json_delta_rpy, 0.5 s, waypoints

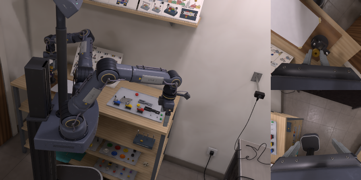R 528 -188 360, 0 0 -100, 0 -100 0, 110. L -262 600 155, 0 -1 -100, -97 -23 0, 26. Base. Camera 272 -1218 1136, 7 85 -52, 99 -1 13

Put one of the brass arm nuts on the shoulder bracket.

{"right": {"position": {"x": -0.5, "y": -0.3, "z": 0.2}, "rotation": {"roll": 0.0, "pitch": -0.1, "yaw": 0.0}}, "left": {"position": {"x": -55.4, "y": 7.1, "z": -14.9}, "rotation": {"roll": 0.5, "pitch": 0.3, "yaw": 7.3}, "grip": 0.13}, "base": {"forward": 0.1, "left": -0.1, "turn_left": 0.0}}
